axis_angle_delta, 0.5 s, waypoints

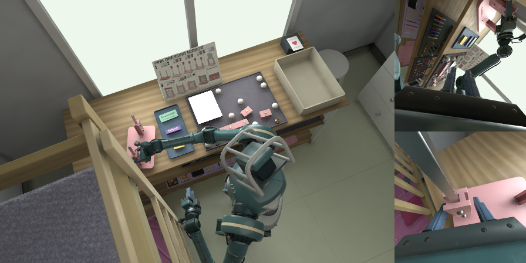R 709 -94 123, 69 17 -70, 24 -97 0, 60. L 335 63 222, 30 -84 -46, 59 -21 78, 20. Base. Camera 124 388 1800, 15 -39 -91, -97 -23 -6

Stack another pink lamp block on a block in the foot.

right position: -2.4 -0.6 1.0; rotation: 0.47 0.68 0.56 0.8
left position: 0.8 -1.3 1.5; rotation: -0.83 -0.54 0.11 4.5
base: 0.0 0.0 0.0
